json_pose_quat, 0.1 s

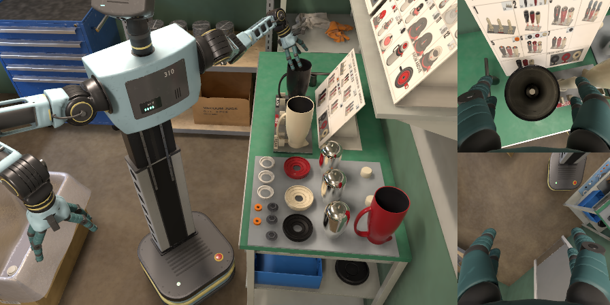R 380 -417 496, 0 0 -100, 0 100 0, 112, tips 19 -66 131, 19 66 131, -19 66 131, -19 -66 131. L -64 773 275, 46 31 -83, 58 -81 1, 112, tips 18 71 128, 19 -70 129, -19 -70 129, -19 70 129. Base. Camera 1029 -362 1284, -58 38 -72, 58 81 -4
{"right": {"position": [0.380, -0.417, 0.496], "rotation": [0.000, 0.000, -1.000, 0.000], "gripper": 0.112, "thumb": [0.019, -0.066, 0.131], "index": [0.019, 0.066, 0.131], "middle": [-0.019, 0.066, 0.131], "ring": [-0.019, -0.066, 0.131]}, "left": {"position": [-0.064, 0.773, 0.275], "rotation": [0.081, -0.912, -0.293, -0.276], "gripper": 0.112, "thumb": [0.018, 0.071, 0.128], "index": [0.019, -0.070, 0.129], "middle": [-0.019, -0.070, 0.129], "ring": [-0.019, 0.070, 0.129]}, "base": [0.000, 0.000, 0.000]}

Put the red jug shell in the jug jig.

{"right": {"rotation": [0.001, 0.000, -1.000, -0.001]}, "left": {"position": [-0.031, 0.761, 0.291], "rotation": [0.079, -0.913, -0.289, -0.277], "thumb": [0.018, 0.072, 0.128], "index": [0.019, -0.072, 0.128], "middle": [-0.019, -0.072, 0.127], "ring": [-0.019, 0.072, 0.127]}}
